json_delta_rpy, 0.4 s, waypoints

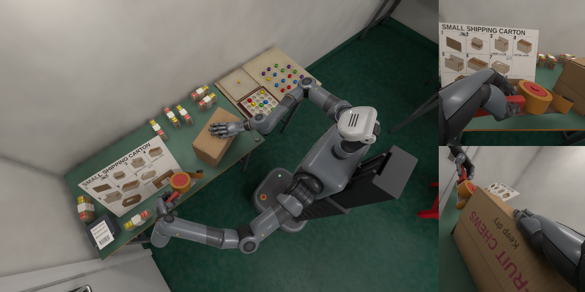R 532 144 922, 34 33 -88, 65 59 47, 26, tips 53 105 74, 33 142 95, 6 153 101, -22 144 97. L 512 577 943, 4 -64 -77, -100 -6 -1, 16, tips 18 -31 123, 25 -64 125, 6 -61 123, -14 -58 119. Base. Camera 208 538 1968, 27 -29 -92, -76 -65 -2

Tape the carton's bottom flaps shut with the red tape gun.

{"right": {"position": {"x": 1.6, "y": -2.1, "z": -10.4}, "rotation": {"roll": -1.1, "pitch": 0.7, "yaw": -0.1}, "grip": 0.26, "thumb": {"thumb_x": 0.8, "thumb_y": -0.9, "thumb_z": 0.4}, "index": {"index_x": -1.0, "index_y": -1.0, "index_z": 3.0}, "middle": {"middle_x": 0.0, "middle_y": -1.5, "middle_z": 2.4}, "ring": {"ring_x": 1.0, "ring_y": -2.0, "ring_z": 2.3}}, "left": {"position": {"x": -12.4, "y": -29.9, "z": 43.5}, "rotation": {"roll": -4.8, "pitch": -3.4, "yaw": -11.3}, "grip": 0.01, "thumb": {"thumb_x": 2.6, "thumb_y": -33.6, "thumb_z": -15.1}, "index": {"index_x": -1.9, "index_y": 20.6, "index_z": -8.1}, "middle": {"middle_x": 0.0, "middle_y": 11.3, "middle_z": -5.4}, "ring": {"ring_x": 0.5, "ring_y": 6.8, "ring_z": -3.3}}}
